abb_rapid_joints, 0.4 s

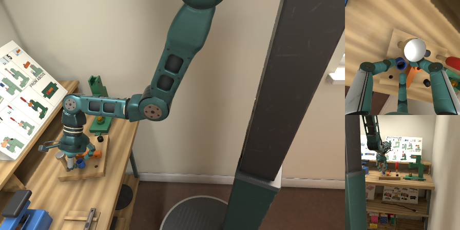R joints -15 15 77 33 -84 79, 492 158 899, 27 -5 -96, 33 -93 14, 37, tips 0 -27 152, 23 13 153, -23 13 152. Torso joints 841. Base. Camera -69 479 1543, 33 -69 -65, -91 -41 -4
MoveAbsJ [-15.3,15.4,76.8,33.4,-83.6,78.7], vmax, fine, tool0;
g_MoveTo 36.9;
Set_thumb [0.0,-26.8,152.4];
Set_index [23.0,13.3,152.5];
Set_middle [-23.2,13.4,152.2];
Set_torso [840.9];
Set_base [0.0,0.0,0.0];

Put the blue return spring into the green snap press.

MoveAbsJ [-15.3,15.9,70.9,33.9,-79.1,75.6], vmax, fine, tool0;
g_MoveTo 37.2;
Set_thumb [0.0,-26.9,152.4];
Set_index [22.9,13.3,152.1];
Set_middle [-22.8,13.2,151.9];
